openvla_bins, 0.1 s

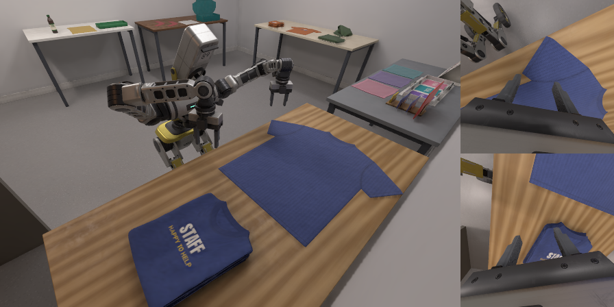R -87 -41 820, -2 82 58, 95 20 -24, 65. L 263 -276 1204, -2 76 65, 100 -2 6, 64. Base. Camera 1540, 2 -76 -65

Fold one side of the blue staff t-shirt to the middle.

135 130 140 132 137 134 139 129 130 135 127 134 133 137 128 128 128
